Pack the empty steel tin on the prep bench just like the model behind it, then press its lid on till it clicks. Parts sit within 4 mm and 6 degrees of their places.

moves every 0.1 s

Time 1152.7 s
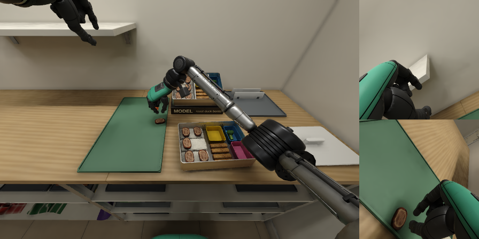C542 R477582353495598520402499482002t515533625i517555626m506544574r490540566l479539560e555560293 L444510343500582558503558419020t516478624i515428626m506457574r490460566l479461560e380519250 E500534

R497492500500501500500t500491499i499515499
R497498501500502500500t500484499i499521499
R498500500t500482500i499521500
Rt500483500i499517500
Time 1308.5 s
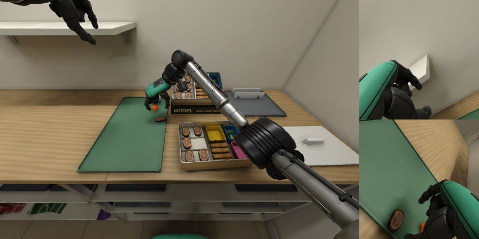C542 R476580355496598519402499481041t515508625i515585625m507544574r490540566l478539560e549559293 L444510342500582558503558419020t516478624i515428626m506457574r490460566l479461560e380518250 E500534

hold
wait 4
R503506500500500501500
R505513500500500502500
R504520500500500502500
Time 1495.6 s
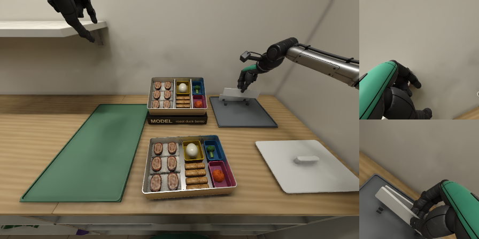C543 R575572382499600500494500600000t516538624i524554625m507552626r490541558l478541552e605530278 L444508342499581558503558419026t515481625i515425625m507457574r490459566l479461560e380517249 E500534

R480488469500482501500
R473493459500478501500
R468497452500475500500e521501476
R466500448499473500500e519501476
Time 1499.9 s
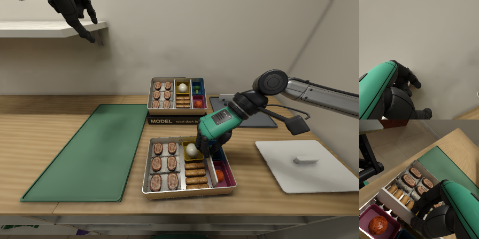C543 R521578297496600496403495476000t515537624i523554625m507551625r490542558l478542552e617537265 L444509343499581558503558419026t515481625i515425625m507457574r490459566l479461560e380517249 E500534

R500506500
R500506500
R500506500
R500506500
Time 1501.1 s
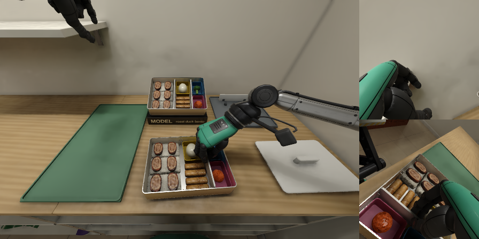C543 R521586297496600496403495476000t515537624i523554625m507551625r490542558l478542552e617540264 L444509343499581558503558419026t515481625i515425625m507457574r490459566l479461560e380517249 E500534

R500505500
hold
hold
hold
Rt499505499i500498499m499497498
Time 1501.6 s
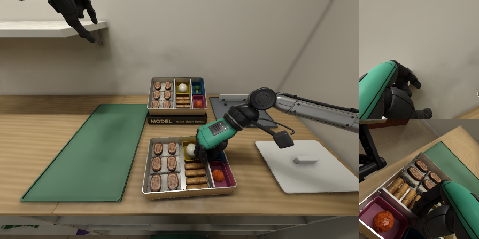C543 R521587297496600496403495476000t515537624i523554625m507551625r490542558l478542552e617540264 L444509343499581558503558419026t515481625i515425625m507457574r490459566l479461560e380517249 E500534

Rt500501500i500499500m500499500
Rt500499500i500501500m500501500
Rt500499500i500502500m500501500
Rt500498500i500502500m500502500
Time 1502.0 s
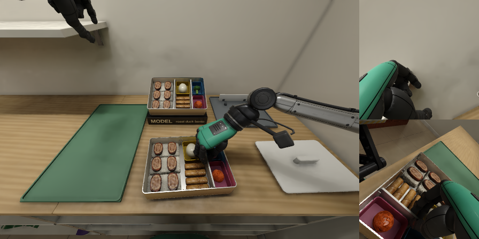C543 R521587297496600496403495476003t515536625i523555626m506552626r490542558l478542552e617540264 L444509343499581558503558419026t515481625i515425625m507457574r490459566l479461560e380517249 E500534

Rt500498500i500503500m500503500
Rt500495500i500505500m500508500r500499502l500499501
Rt500497500m500508500r500498503
Rr500498504l501498503
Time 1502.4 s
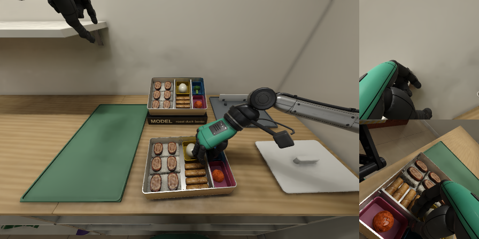C543 R521587297496600496403495476013t515532625i523560625m506559626r490541559l478541553e617540264 L444509343499581558503558419026t515481625i515425625m507457574r490459566l479461560e380517249 E500534

Rr500498504l501498504
hold
Rr500500502l501499503
Rr500500502l500500502
Rl500500502
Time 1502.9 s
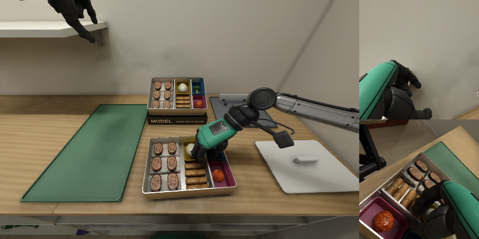C543 R521587297496600496403495476015t515532625i523561625m506562626r491540564l479539558e617540264 L444509343499581558503558419026t515481625i515425625m507457574r490459566l479461560e380517249 E500534

Rr500500502
R500499500l500500501
R500493500
R500487500501500498500
R499481500501500497500
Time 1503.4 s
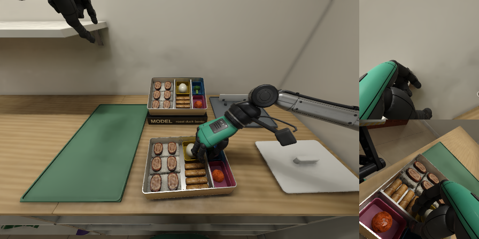C543 R521584297497600496403496476015t515532625i523561625m506562626r491540566l479539559e617540265 L444509343499581558503558419026t515481625i515425625m507457574r490459566l479461560e380517249 E500534

R500479501501501497500t500499500i500502500m500502500
R504479507500505498500
R509482516500511499500e503490496
R516487527500516500500
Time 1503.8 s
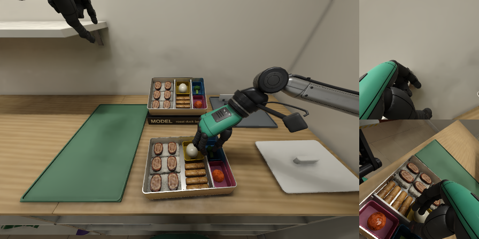C543 R523576300500600497401499483017t515531625i523563625m506564626r490540566l479539559e617536265 L444509343499581558503558419026t515481625i515425625m507457574r490459566l479461560e380517249 E500534

R522492537500520500500
R527496546500524500500
R530498551501526500500
R531500553501527500500
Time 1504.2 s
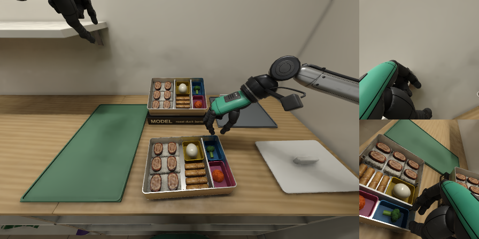C543 R533574318499600497401499516018t515531625i523563625m506564626r490540566l479539559e619536262 L444509343499581558503558419026t515481625i515425625m507457574r490459566l479461560e380517249 E500534

R531500553501527499500e499496502
R531500553500527499500e497495505
R530500553501528500500e495496508
R530500553501528500500
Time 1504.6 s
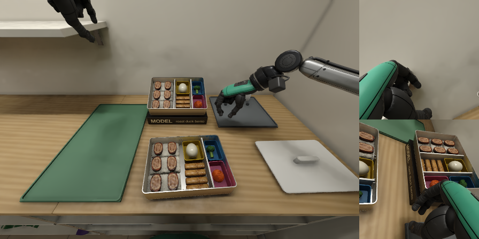C543 R546574340498600497415500552018t515531625i523563625m506564626r491540566l479539559e618534264 L444508342499581558503558419026t515481625i515425625m507457574r490459566l479461560e380517249 E500534

R531500553501527499500
R531500553501527499500
R530500553501528499500
R530500553501528499500e482494522
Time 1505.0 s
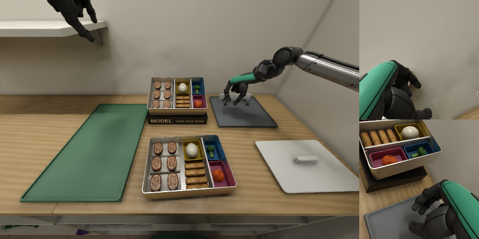C543 R558574362497600498441500581018t515531625i523563625m506564626r490540566l479539559e613533270 L444508342499581558503558419026t515481625i515425625m507457574r490459566l479461560e380516249 E500534

R530499553501527499500e479493522
R530500552501527499500e474494526
R528501550501526499500
R525504544501523499500
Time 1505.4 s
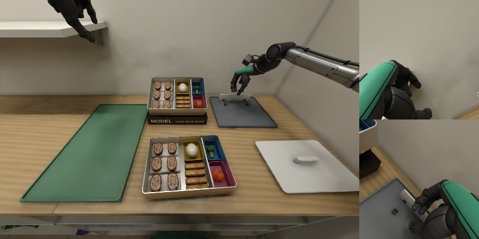C543 R570575384497600498475501597018t515531625i523563625m506564626r490540566l479539559e602531280 L444508343499581558503558419026t515481625i515425625m507457574r490459566l479461560e380517249 E500534

R520507537501520498500
R513511526501515498500
R507512516501510499500
R503508507501505499500
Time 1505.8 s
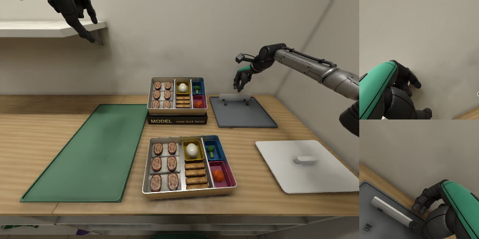C543 R577579395498600499497501600018t515531625i523563625m506564626r490540566l479539559e592533288 L444509342499581558503558419026t515481625i515425625m507457574r490459566l479461560e380517249 E500534

R501503502
hold
hold
R498506499
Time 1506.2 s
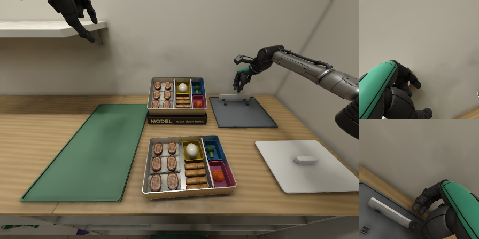C543 R577580396498600500499500600018t515531625i523563625m506564626r490540566l479539559e591533288 L444508343499581558503558419026t515481625i515425625m507457574r490459566l479461560e380517249 E500534

R497512499
R498516499
R500516499
R500514499
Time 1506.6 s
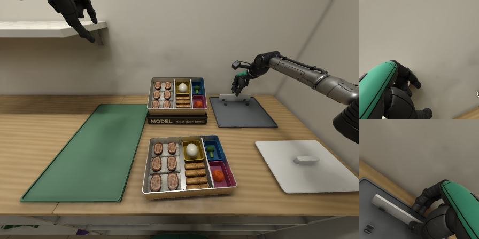C543 R576586395498600500499500600018t515531625i523563625m506564626r490540566l479539559e592535288 L444508343499581558503558419026t515481625i515425625m507457574r490459566l479461560e380517249 E500534

R500509500
R500504500
hold
hold
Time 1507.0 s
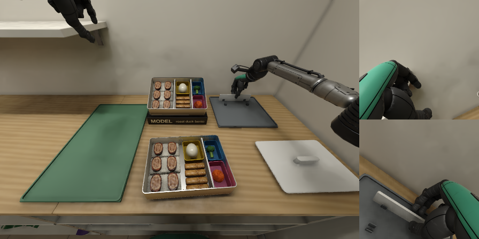C543 R576588395498600500499500600018t515531625i523563625m506564626r490540566l479539559e592537288 L444508343499581558503558419026t515481625i515425625m507457574r490459566l479461560e380517249 E500534

hold
Rt500507500i500495500m500494500
hold
Rt500507500i500494500m500494500
Rt500507499i500494499m500494499
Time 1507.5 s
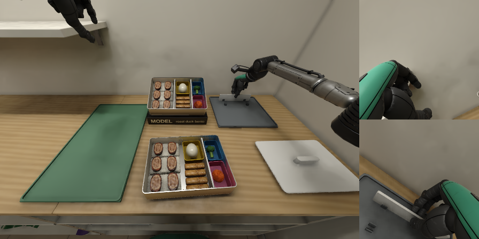C543 R576588395498600500499500600005t515538625i523557626m506557626r490540566l479539559e592537288 L444508343499581558503558419026t515481625i515425625m507457574r490459566l479461560e380517249 E500534

Rt500506500i500494500m500494500
Rt500503500i500495500m500494500
Rt500505498i500499499m500499499
Rt501510496i499498498m499498497r500501498l500501498
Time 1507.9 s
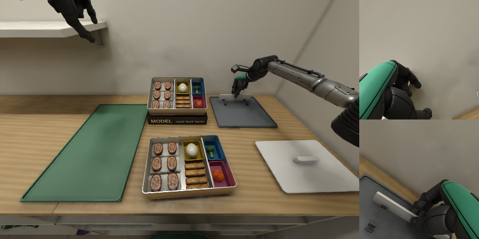C543 R576588395498600500499500600001t515539625i524555626m507555626r491540566l479539559e592537288 L444508343499581558503558419026t515481625i515425625m507457574r490459566l479461560e380517249 E500534

Rt501511496r500500497l501500497
Ri499496499m500495498l501501497
Ri499495499m500494498r500500497l501501498
R500496500r500500497l500500498
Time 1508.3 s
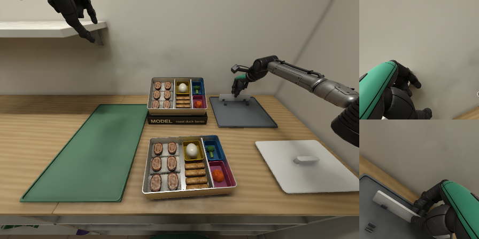C543 R576588395498600500499500600000t515540625i524555626m507555626r491540562l479540556e592537288 L444508343499581558503558419026t515481625i515425625m507457574r490459566l479461560e380517249 E500534

R500491500l500500498
R500483500r500500497l500500498
R500476499e501487499
R500472499
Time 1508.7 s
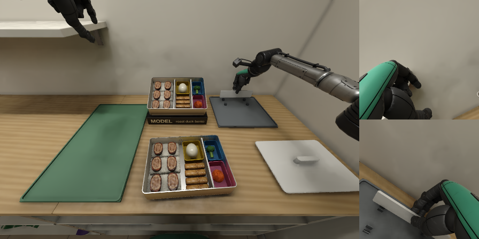C543 R576581395499600500499500600000t515540625i524555626m506555626r491540559l479540553e592534288 L444508342499581558503558419026t515481625i515425625m507457574r490459566l479461560e380517249 E500534

R500473499r499501499l500501499
R497480494500498500500
R491489485500494500500
R484497473500488500500i499495498r500501499
